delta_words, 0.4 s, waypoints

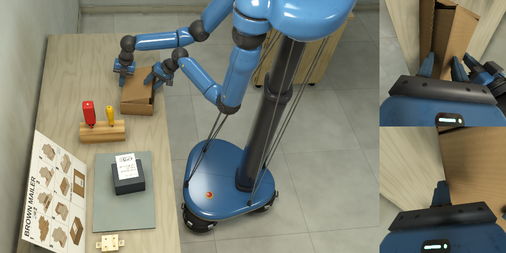R -224 1389 1350, -19 97 -14, 98 18 -1, 0. L -84 1358 1323, -57 82 0, -82 -57 0, 43. Base. Camera 1463, 6 78 62, 100 -7 0

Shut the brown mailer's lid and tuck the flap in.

R away 1 tipaway 0 L right 18 down 23 away 1 ccw 1 open 20 B500501500
